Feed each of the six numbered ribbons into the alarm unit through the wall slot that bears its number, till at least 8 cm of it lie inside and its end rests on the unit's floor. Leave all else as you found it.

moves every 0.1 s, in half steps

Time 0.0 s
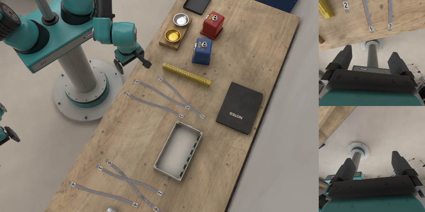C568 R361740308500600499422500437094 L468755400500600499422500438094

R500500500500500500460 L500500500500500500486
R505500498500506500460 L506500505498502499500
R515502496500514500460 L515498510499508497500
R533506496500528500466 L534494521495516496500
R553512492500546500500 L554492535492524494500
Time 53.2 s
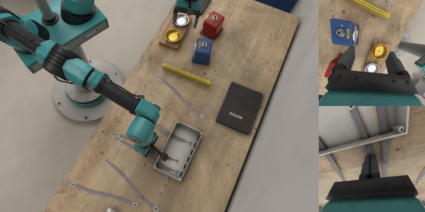C568 R488786316514599492449500414001 L526748446491591461403500523080

R521500488495498493500
R512500495498500495500
R505502498
R501498498
hold
hold
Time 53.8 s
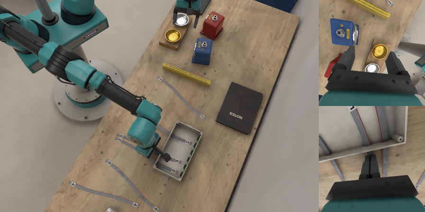C568 R491786315518598490449500414001 L526748446491591461403500523080

R500500500500500500515 L502502487500496500470
R500498500 L505504471503490499500
R497488501 L509506446507480499500
R492474503500500500540 L511508423512472499500
R482452505500498500540 L514510404514464498500
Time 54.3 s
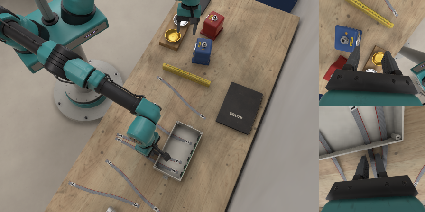C568 R490783315518598490449500414025 L528749435496593464400499509052

R470434503500494500540 L516512390516458499500
R444428492499486497540 L517512388515458501500
R419438483499478497537 L518514386515458501500
R403446475499474497500 L516512385516458503500
R401458471499472497500 L517514388515458505500
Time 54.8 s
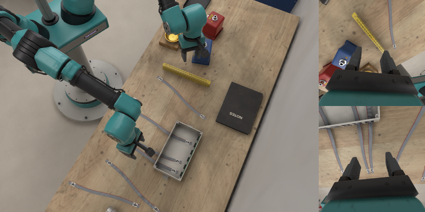C568 R472766313521597492463500407070 L532753404506598480405499470050

R398462468500470496500 L518516386515458505500
R400466469500468496500 L515518387513460504500
R409472468499472497500 L514520400511464505500
R420476472501476498500 L514520413510468507500
R429480476501478498500 L511524423508472506500
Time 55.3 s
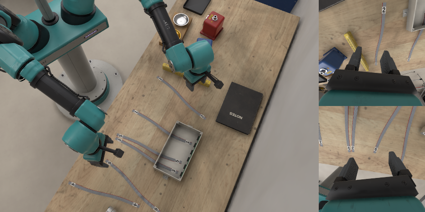C568 R446758305526597497490500401080 L536757375504600495422500437050

R440484482501482498500 L509528442506480505500
R450486484501484498500 L509532455505484504500
R456488485501486498500 L508532461503486504500
R452486483501486498500 L507532463504486502500
R435482477501480498500 L504548473504490502500
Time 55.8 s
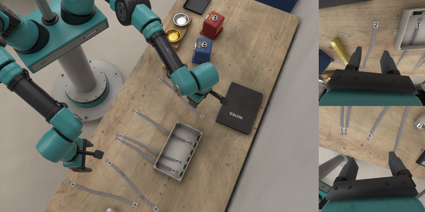C568 R431754300528596502506500400080 L537766362501600500434500425050

R412474470501474498500 L500562487
R414474471502474496500 L500554496
R429480476502478496500 L501534498
R452488483501484498500 L502516501
R470492489500490500500
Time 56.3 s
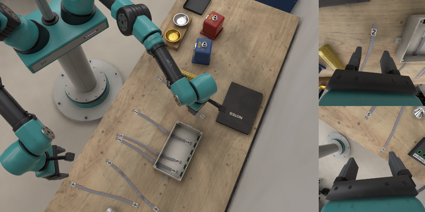C568 R411748294529595508527500404080 L537777360500600501435501424050

R487496496
hold
hold
L499514502500500500465
L499528506500502500500
